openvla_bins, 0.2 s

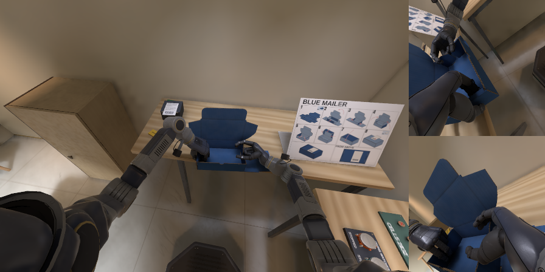R 161 72 732, -98 7 17, 4 -81 58, 45, tips 17 18 124, 23 78 125, 7 79 126, -10 41 65, -21 39 59. L -25 112 750, -10 62 78, -99 -12 -3, 7, tips 16 -33 124, 23 -56 124, 6 -56 123, -10 -43 53, -22 -42 50. Base. Camera 666, 0 -66 -75

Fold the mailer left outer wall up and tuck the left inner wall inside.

128 128 128 128 128 128 122 128 128 128 128 128 128 128 128 128 128 128 128 128 128 128 128 128 128 128 128 128 0 127 129 128 128 128 128 128 128 128 127 127 127 128 128 128 128 128 128
